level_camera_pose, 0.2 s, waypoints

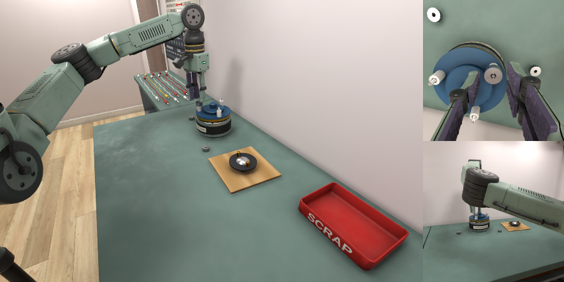R -59 259 716, 0 100 -1, -70 0 71, 35. Base. Camera 403, -2 54 84, 100 4 0
R485565429500600499430500571035 B500500500

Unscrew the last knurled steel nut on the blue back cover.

R485570429500600500433500574035
